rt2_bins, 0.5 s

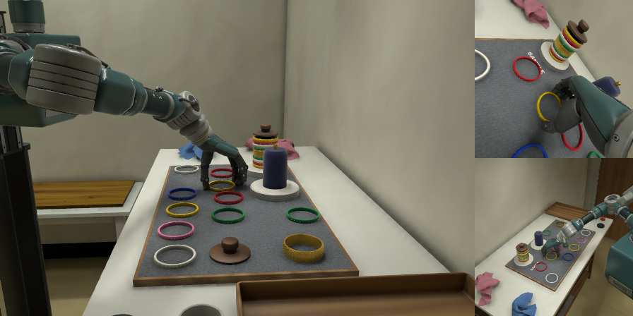R 510 57 29, 2 0 -100, 73 68 1, 68, tips 15 5 125, 21 88 126, 4 88 125, -12 87 122, -27 89 109. Camera 760 -872 361, -21 94 -27, 98 22 0

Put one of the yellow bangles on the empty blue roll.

0 132 128 162 127 128 127 120 128 129 128 128 126 128 128 126 128 128 124 128 128 125 128
